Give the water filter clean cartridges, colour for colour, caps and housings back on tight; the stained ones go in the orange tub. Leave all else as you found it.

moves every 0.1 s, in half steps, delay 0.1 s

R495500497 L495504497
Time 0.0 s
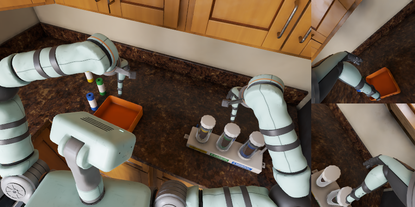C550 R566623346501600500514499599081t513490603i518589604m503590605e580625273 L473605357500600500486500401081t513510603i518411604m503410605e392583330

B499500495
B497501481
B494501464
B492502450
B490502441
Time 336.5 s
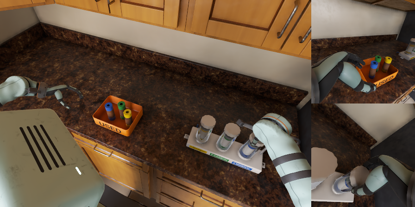C550 R596651332500600500580500560051t509508604i520571605m504572605e578611243 L413650373566566464451500413056t513495604i518426605m503427605e323623312

R497500496500560498500t510530494i497480497m499488498
R495500497500482500500t514533493i497479496m499488498
Rt518533493i496479496
hold
Rt511533492m501490498
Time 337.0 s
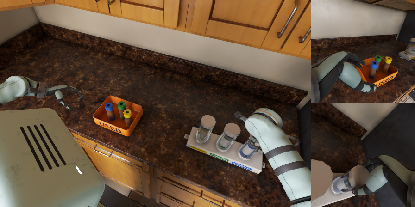C550 R597651331500600500590500543049t509508604i520570605m503570605e578610246 L413650373566566464451501413056t513495604i518426605m503427605e323623312

hold
Rt507522497i497485498m500493499
Rt502505500i499496500m500498500
Rt500499500i500501500m500501500
Rt501499500i500501500m500501500
Rt501498500i500502500m500502500 L496502499
Rt501498500i500502500m500502500
Rt502493500i499507500m500507500
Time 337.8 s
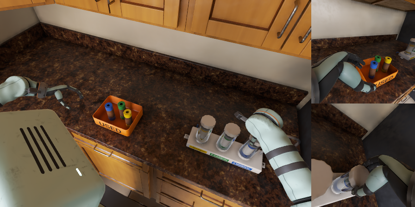C550 R597651331500600500590500543054t509506604i520573605m502572605e578610247 L413650373566566464451501413056t513495604i518426605m503427605e323623312

Rt503490500i499511500m501512500
Rt503492500i498508500m501509500
Rt502496500i498503500m501504500
R496494499
R496480499
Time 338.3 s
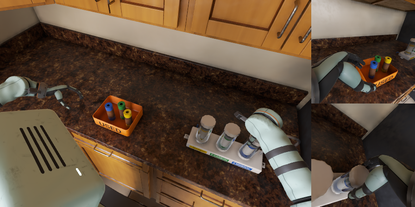C550 R597651331500600500591500542074t512496604i519583605m503582605e578610247 L413650373566566464451501413056t513495604i518426605m503427605e323623312

R496464499i500499500
R491448495500496500500
R484438488500492500500
R472440474500490500500
R457448460500488500500
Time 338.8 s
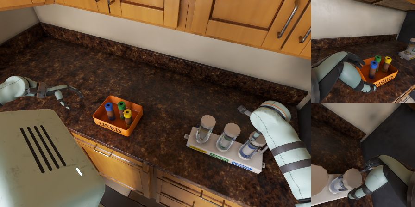C550 R596640330500600500589500545073t512496604i518581605m504582606e578606246 L413650373566566464451501413056t513495604i518426605m503427605e323623312

R443458446500486500500
R436468439500486500500
R441478442498488500500
R450486451498490500500
R460492464
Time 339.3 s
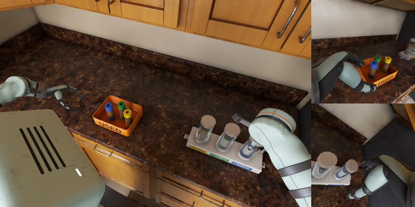C550 R583629316501600501583499556073t512496604i518581605m504582606e576600231 L413650373566566464451501413056t513495604i518426605m503427605e323623312

R470496476498496502500
R482500489
hold
hold
hold
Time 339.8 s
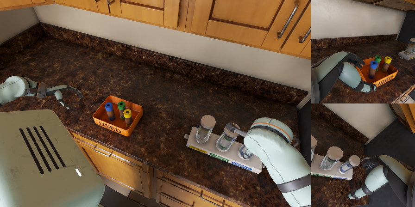C550 R577628310500600500581500559073t512496604i518581605m504582606e575598226 L413650373566566464451501413056t513495604i518426605m503427605e323623312

hold
hold
R494498501
hold
hold
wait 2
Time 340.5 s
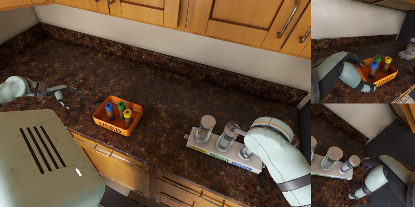C550 R577628310500600500581500559073t512496604i518581605m504582606e575598226 L413650373566566464451501413056t513495604i518426605m503427605e323623312

hold
hold
hold
hold
hold
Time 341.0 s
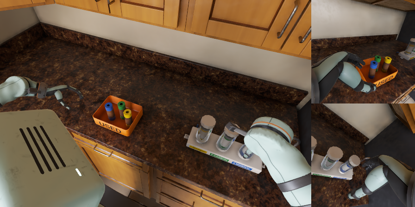C550 R577628310500600500581500559073t512496604i518581605m504582606e575598226 L413650373566566464451501413056t513495604i518426605m503427605e323623312

done
